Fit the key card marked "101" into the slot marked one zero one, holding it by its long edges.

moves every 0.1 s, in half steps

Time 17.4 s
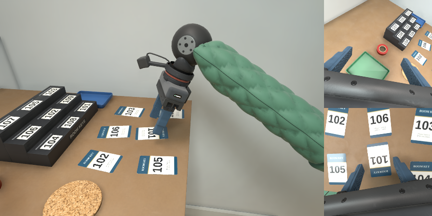C530 R493579360460592494486500599066e615578305 L416534281469562572593504537110e443481117

R478524501500512500500
R486522501500508500500
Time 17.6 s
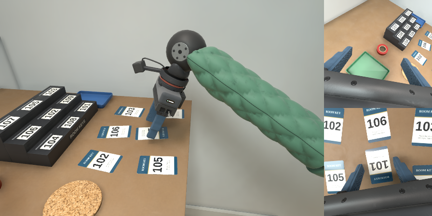C530 R491582360460592496490500600066e614579304 L416534281469562572593504537110e443481117

R494516500e487500487
R500512500500502502500e491500491
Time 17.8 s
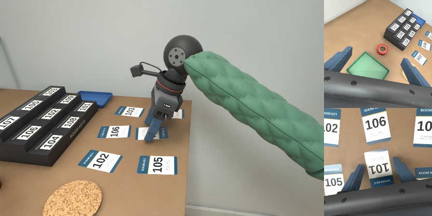C530 R490584360460592497492500600066e613579302 L416534281469562572593504537110e443481117

hold
hold
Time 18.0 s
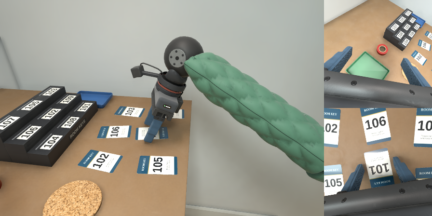C530 R490584360459591497493500600066e613579302 L417534281469562572593504537110e443481118

hold
R502504500502500500497
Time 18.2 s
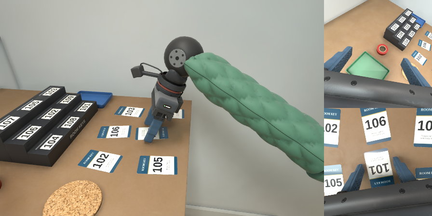C530 R490584360460591497493500600066e613579302 L417534281469562572593504537110e443481118

hold
hold
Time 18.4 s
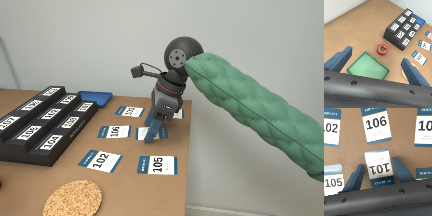C530 R490584360460591497492500600063e613579302 L416534281469562572593504537110e443481118

R502504502500500500497
hold
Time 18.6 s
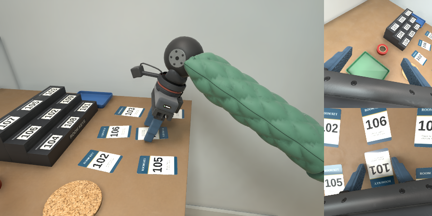C530 R490584360460591496492500600059e613579302 L416534281469562572593504537110e443481118

R502504502502500500497
hold
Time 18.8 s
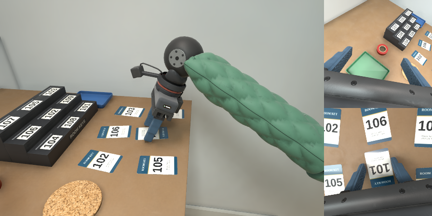C530 R490584360460591497492500600057e613579302 L416534281469562572593504537110e443481118

R502504502500502500497
hold
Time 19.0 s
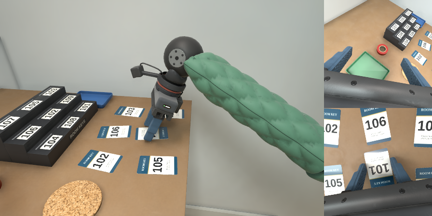C530 R489584360460591497493501600054e613579302 L416534281469562572593504537110e443481118

R502504500502500500497
hold
R504504500
hold
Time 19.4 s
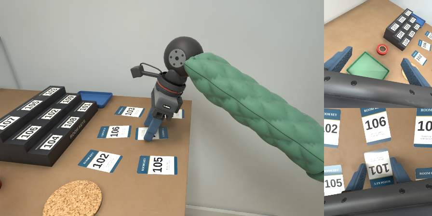C530 R489584360459591497493500600053e613579302 L416534281469562572593504537110e443481118

hold
hold
R520504499500506498500
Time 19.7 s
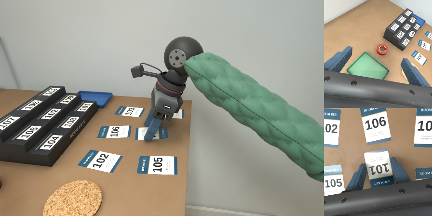C530 R490584360460591497493500600053e613579302 L416534281469562572593504537110e443481118

R538504497500510498500
R557504494502514498500
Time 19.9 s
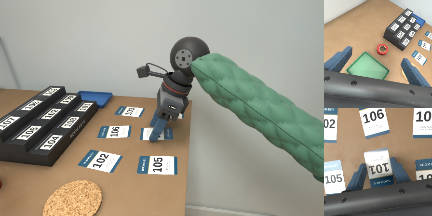C530 R495584360460592499498500600053e615580300 L416534281469562572593504537110e443481118

R567504494500518498500
R569504493500520498500
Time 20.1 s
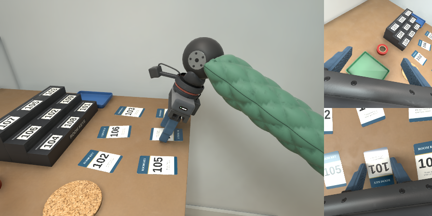C530 R502584359461592502505500600053e621581297 L417534281469562572593504537110e443481117

R565504492500518498500e537510460
R557504494500514498500
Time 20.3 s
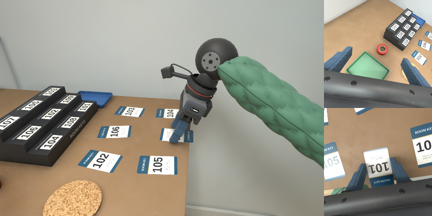C530 R508584358461592504512500599053e625582292 L417534281469562572593504537110e443481118

R540504495500508498500
R522504497
